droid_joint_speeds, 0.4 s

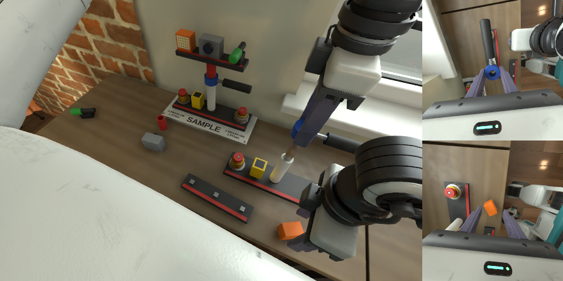R joints 83 32 -93 130 -98 88 9, 299 -89 78, 0 0 -100, -100 3 0, 62. L joints 112 10 -96 89 112 -88 -9, 420 -14 233, 0 0 -100, -100 -6 0, 41. Torso joints 316. Base. Head 28 54. Camera 135 34 515, 52 28 -81, 47 -88 0

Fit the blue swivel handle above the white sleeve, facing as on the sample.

[0.00, 0.00, 0.00, 0.00, 0.00, 0.00, 0.00, 0.52, -0.07, 0.00, -0.04, 0.04, -0.07, 0.07, 0.03, 0.76, 0.000, 0.000, 0.000, 0.000, 0.00, 0.00]
